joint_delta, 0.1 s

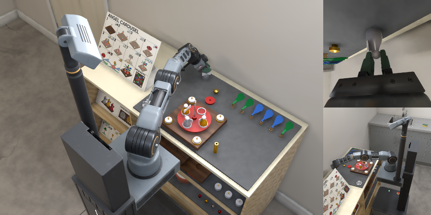R joints -25 74 37 -44 56 83, 736 193 76, 52 -39 -76, 60 80 0, 19. Torso joints 496. Base. Camera -457 -639 1421, 46 46 -76, 69 -72 -2

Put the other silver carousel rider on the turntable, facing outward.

R501479522500499500495 B500500500
